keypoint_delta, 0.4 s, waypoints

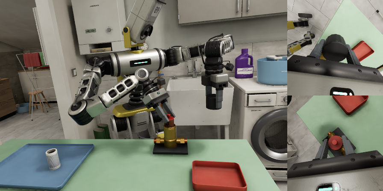R 76 303 745, 46 81 -36, -62 0 -78, 39. L 257 256 745, 0 100 1, 22 1 -98, 59. Base. Camera 443, -2 26 97, 100 9 0

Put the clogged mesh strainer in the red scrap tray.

R504448493493500490508500509 L500500500497499510502500489 B500500500
